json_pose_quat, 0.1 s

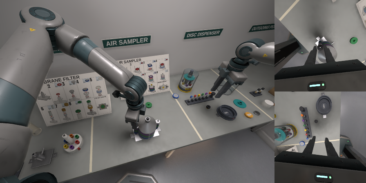R 606 -399 216, 0 1 -100, -100 -9 0, 42. L 398 44 151, 0 0 -100, 99 -15 0, 31. Base. Camera 135 7 676, 68 7 -73, 11 -99 0
{"right": {"position": [0.606, -0.399, 0.216], "rotation": [0.001, -0.737, 0.676, 0.002], "gripper": 0.042}, "left": {"position": [0.398, 0.044, 0.151], "rotation": [0.000, 0.759, 0.651, 0.000], "gripper": 0.031}, "base": [0.000, 0.000, 0.000]}

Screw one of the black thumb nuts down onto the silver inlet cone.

{"left": {"position": [0.398, 0.044, 0.152], "rotation": [0.000, 0.614, 0.789, 0.000]}}
